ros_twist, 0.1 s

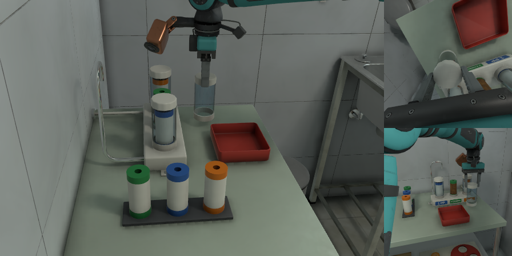R 800 172 143, 0 0 -100, -69 72 0, 57. Camera 157 878 536, 60 -62 -50, -71 -71 3

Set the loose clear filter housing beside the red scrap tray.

twist: {linear: {x: 0.001, y: -0.002, z: -0.033}, angular: {x: 0.00, y: 0.00, z: 0.00}}
gripper: {position: 0.047}
